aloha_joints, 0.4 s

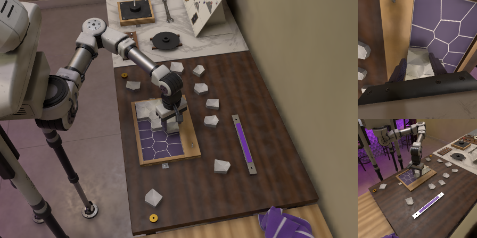R joints -77 97 93 126 86 83 13, 618 97 47, 0 0 -100, -88 -48 0, 56. Torso joints 638. Base. Camera 574 -752 1154, 5 62 -78, 100 -8 0
[-1.347, 1.694, 1.630, 2.197, 1.503, 1.449, 0.225, 0.51, 0.638, 0.000, 0.000, 0.000]

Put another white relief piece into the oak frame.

[-1.352, 1.687, 1.644, 2.192, 1.517, 1.442, 0.235, 0.42, 0.638, 0.000, 0.000, 0.000]
